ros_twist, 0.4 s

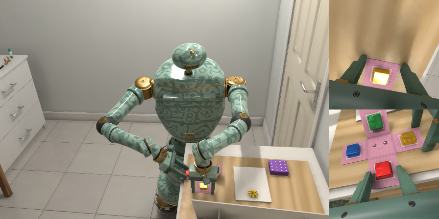R 579 -9 25, 5 78 -62, 100 -6 0, 47. L 683 70 21, 0 1 -100, -8 -100 -1, 69. Base. Camera 1632 54 1005, -85 -11 -52, -9 99 -5

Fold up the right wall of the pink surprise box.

right_twist: {linear: {x: 0.000, y: 0.000, z: 0.000}, angular: {x: 0.00, y: 0.00, z: 0.00}}
right_gripper: {position: 0.047}
left_twist: {linear: {x: 0.000, y: 0.000, z: 0.001}, angular: {x: 0.00, y: -0.01, z: 0.00}}
left_gripper: {position: 0.061}
cmd_vel: {linear: {x: 0.000, y: 0.000}, angular: {z: 0.000}}
